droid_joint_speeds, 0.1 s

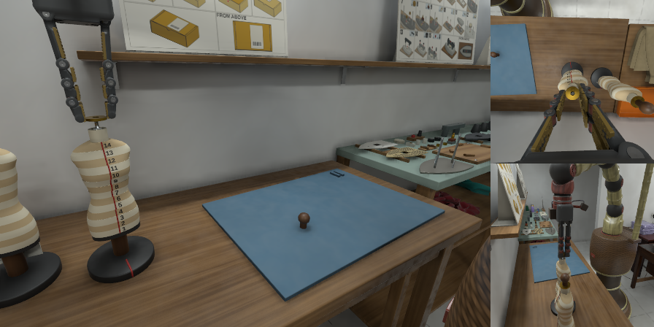R joints -36 32 16 60 0 71 40, 620 429 301, 2 0 -100, 7 100 0, 29. Torso joints 180. Camera 148 473 355, 76 -55 -34, -58 -81 1

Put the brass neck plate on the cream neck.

[0.00, -0.01, 0.04, 0.04, 0.00, -0.07, 0.01, 0.68, 0.000]
